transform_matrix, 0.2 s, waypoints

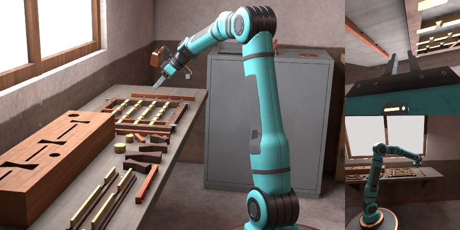R 473 -680 86, 63 -11 -77, 18 98 0, 28. Camera 369 1407 546, 2 -96 -28, -100 -2 1
matrix: -0.754 0.182 0.631 0.473 0.143 0.983 -0.114 -0.680 -0.641 0.004 -0.767 0.086; gripper: 0.028

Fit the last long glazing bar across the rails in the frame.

matrix: -0.753 0.168 0.636 0.457 0.127 0.986 -0.110 -0.737 -0.646 -0.002 -0.764 0.076
